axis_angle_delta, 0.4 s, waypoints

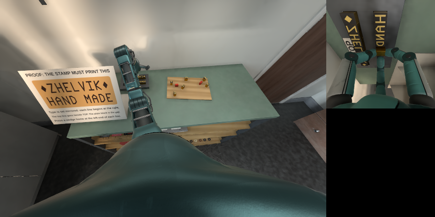R 655 141 54, 0 20 -98, -86 49 10, 13, tips 0 -19 152, 17 10 152, -6 3 146. Base. Camera 97 -7 599, 50 -5 -86, -11 -99 0

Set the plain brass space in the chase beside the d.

position: 0.0 -0.3 -1.1; rotation: 0.09 -0.93 -0.36 0.1; gripper: 0.0; thumb: 0.0 1.0 -0.4; index: -1.2 -0.8 -0.6; middle: 0.0 0.0 0.0
base: 0.0 0.0 0.0
